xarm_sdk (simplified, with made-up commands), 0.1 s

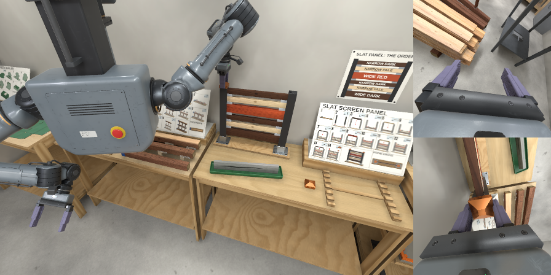R 450 -456 400, 0 0 -100, -93 38 0, 46. L -190 273 131, -78 22 -59, 11 97 22, 94. Base. Camera -659 -335 840, 81 -1 -58, -4 -100 -4
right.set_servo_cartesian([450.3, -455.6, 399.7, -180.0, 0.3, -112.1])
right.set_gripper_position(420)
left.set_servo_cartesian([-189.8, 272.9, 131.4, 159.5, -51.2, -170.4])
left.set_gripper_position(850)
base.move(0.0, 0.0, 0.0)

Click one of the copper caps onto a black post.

right.set_servo_cartesian([450.4, -455.5, 398.7, -179.9, -0.2, -112.1])
right.set_gripper_position(601)
left.set_servo_cartesian([-190.0, 273.0, 131.3, 159.4, -51.3, -170.4])
